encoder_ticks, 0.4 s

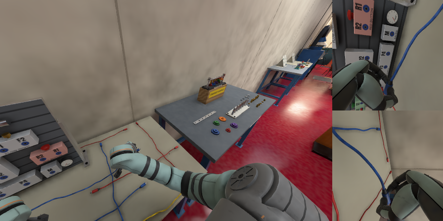R joints 29 11 -30 110 25 -136 64, 469 -176 125, 0 -58 -82, 100 0 0, 3, tips 16 27 90, 16 48 92, 5 37 55. L joints 22 24 -21 117 29 -126 54, 468 278 125, 0 57 -82, -100 0 0, 3, tips 15 -28 90, 16 -49 92, 6 -38 54. Torso joints 292. Base. Head -38 31. Camera 105 -54 639, 64 -52 -57, -61 -79 5
2378,2173,1703,3296,2329,499,2774,3,16,27,90,16,48,92,5,37,55,2302,2318,1814,3378,2380,616,2663,3,15,-28,90,16,-49,92,6,-38,54,292,0,0,2048,1620,2401

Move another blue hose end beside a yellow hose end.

2377,2169,1702,3299,2326,494,2775,0,17,31,89,16,44,90,5,38,54,2298,2321,1816,3383,2381,617,2663,0,15,-31,89,16,-45,89,6,-38,54,292,-5,9,2048,1620,2401
